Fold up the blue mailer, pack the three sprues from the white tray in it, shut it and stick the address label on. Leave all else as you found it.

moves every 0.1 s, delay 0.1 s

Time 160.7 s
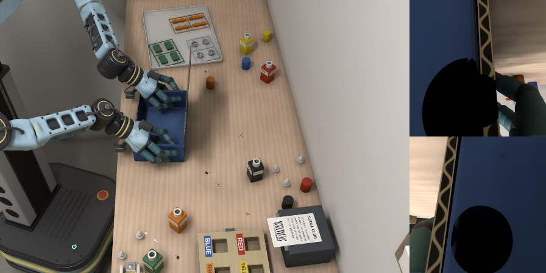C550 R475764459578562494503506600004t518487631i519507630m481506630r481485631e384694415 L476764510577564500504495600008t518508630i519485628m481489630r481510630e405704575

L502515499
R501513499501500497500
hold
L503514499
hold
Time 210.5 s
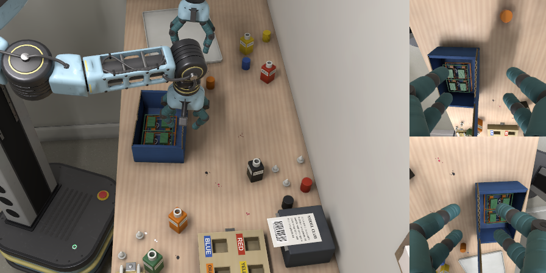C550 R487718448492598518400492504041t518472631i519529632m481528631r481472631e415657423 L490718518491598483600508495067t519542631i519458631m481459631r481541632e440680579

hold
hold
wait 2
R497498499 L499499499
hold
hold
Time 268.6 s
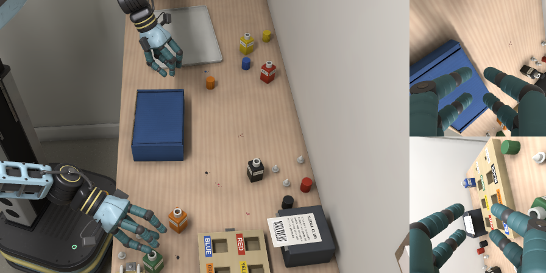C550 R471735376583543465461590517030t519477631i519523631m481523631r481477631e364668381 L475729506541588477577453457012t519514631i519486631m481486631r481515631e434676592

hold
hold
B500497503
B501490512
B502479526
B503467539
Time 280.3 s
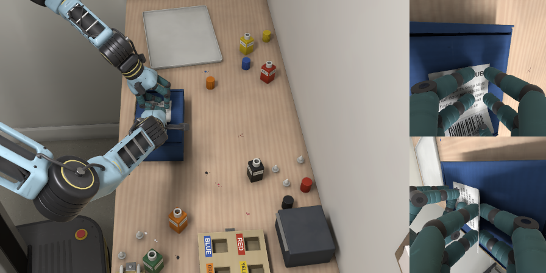C550 R466750475499564577501577436000t519496631i519507630m481506630r481495630e437680371 L468752494547588500588453502010t519514631i519489630m481489630r481515631e386687544

Rt500508496i500488494m500490495r500509496 Li500494502m500494503
Rt500503499i500496499m500496499r500503499 Li500493502m500493503
Rt500499500i500501500m500501500r500499500
Rt500497500i500503500m500503500r500497500 Li500493502m500492503
Rt500495500i500505500m500505500r500495500 Li500492502
Rt500490500i500509500m500509500r500491500 Lm500491503
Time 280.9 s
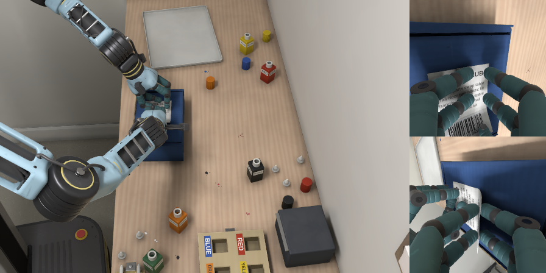C550 R466750475498564577501577436000t519494631i519509631m481509631r481492631e437680371 L468751494547588500588453502011t519514631i519488630m481488630r481515631e386687544

Rt500492500i500510500m500506500r500493500 Li500492503
Ri500509500m500503500 Li500492503m500490503
Li500491503
hold
Ri500504500 Lm500490504
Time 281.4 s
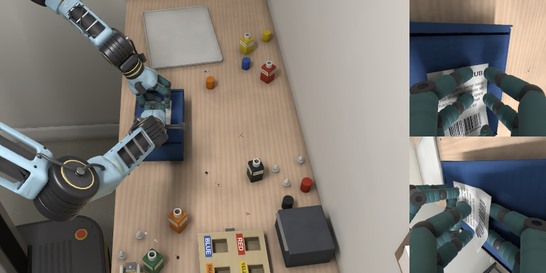C550 R466750475498564577501577436016t519485631i519518631m481515631r481485631e437680371 L468751494548588500588452502011t519514631i519487630m481487630r481515631e386687544

Li500491503m500489504
hold
Ri500503501 Li500490503
Lm500488503
hold
R500499496
R500499493500501499500i500502501 Lm500488503
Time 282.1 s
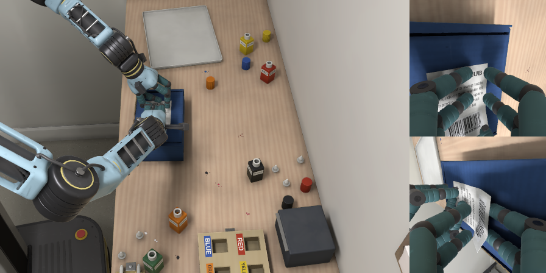C550 R466750475498564577501577436017t519485631i519518630m481515631r481485631e437680371 L469751494548588500588452502012t519514631i519486631m481487631r481515631e387687544

R501499490 Li500490503
R500499489501501500500i500502501 Lm500487503
R500499488i500501501
R500498487502500500500
R500497485503500500500i500500501
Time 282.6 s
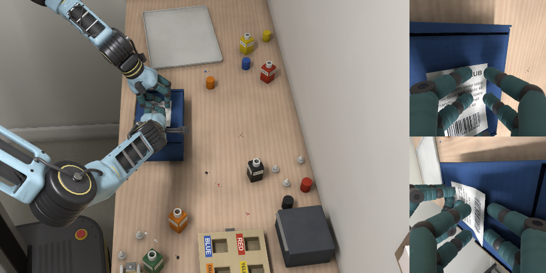C550 R466750471499564577501577436018t519485631i519519631m481515631r481485631e437679368 L469751494548588500588452502012t519514631i519486631m481486631r481515631e387687544

R500496482503500500500 Li500490503m500487503
R500492479503500500500i500496499
R500487477503500500500i500496499 Li500489502
R500480472 Lm500486503
R499474466
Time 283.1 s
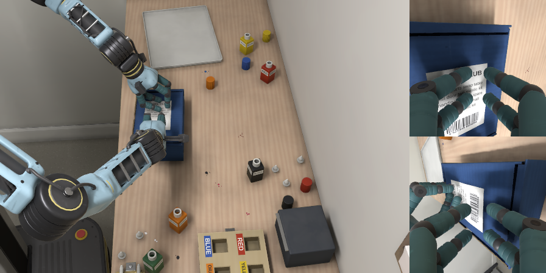C550 R467747464500561579501579439016t519485631i519517631m481515631r481485631e434679361 L469751494548588500588452502013t519514631i519486631m481486631r481515631e387687544

R499469462502500500500
R500469462
R499477472 Li500490503
R499486484
R499494494
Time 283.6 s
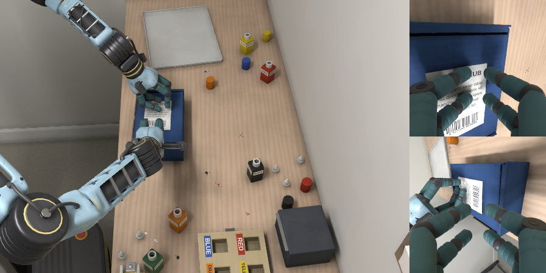C550 R467738451500559580501580441014t519485631i519516631m481515631r481485631e429673347 L469751494548588500588452502013t519514631i519485631m481486631r481515631e387687544

hold
hold
Lm500486503
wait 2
R500500500
R500501500 Li500491503
hold
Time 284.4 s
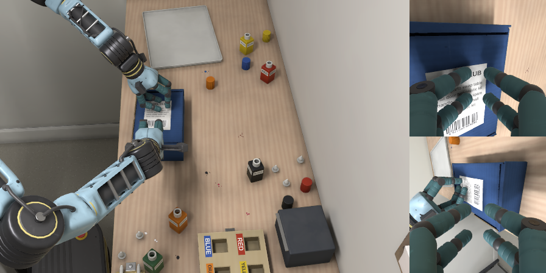C550 R467735449500559581501581441014t519485631i519516631m481515631r481485631e429672346 L469751494548588501588452502013t519514631i519485631m481486631r481515631e387687544

hold
hold
L498496500
L498487499
L498484497m500487503
L499485494i500499500
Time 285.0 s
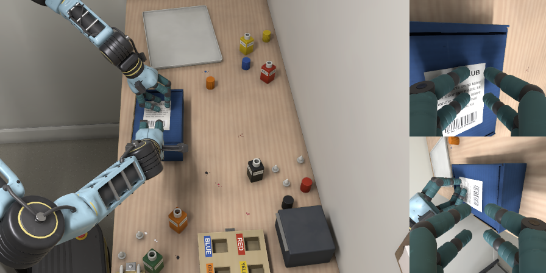C550 R467736449500559581501581441014t519485631i519516631m481515631r481485631e429672346 L469750494547588501588453502018t519514631i519481633m481480632r481515631e387687544

L498490484501501500500i500506498m500507499
L499494475i500508498m500511498
L499497471501501501500i500506498m500512497
L500501474
L499507479
